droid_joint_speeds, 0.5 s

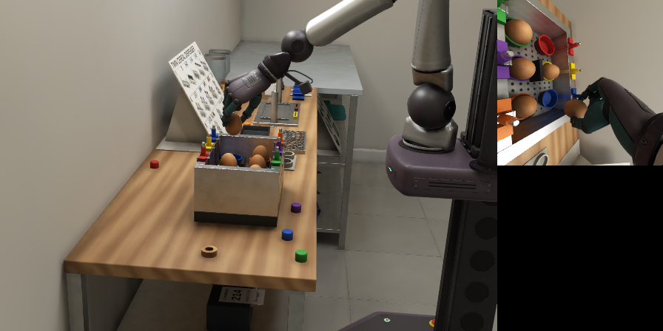R joints -46 13 -35 114 17 10 -55, 547 102 179, 34 -37 -86, 73 69 -1, 20, tips 15 23 124, 15 71 125, 7 45 64, -10 41 57, -22 41 52. Torso joints 584. Base. Camera 375 1628 593, 8 -94 -33, -99 -10 3

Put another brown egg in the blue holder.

[0.48, 0.08, 0.54, 0.05, 0.36, -0.16, -0.47, 0.95, 0.000, 0.000, 0.000, 0.000, 0.000, 0.000, 0.000, 0.000, 0.000, 0.000, 0.000, 0.000, 0.000, 0.000, 0.000, 0.001, 0.000, 0.000, 0.000]
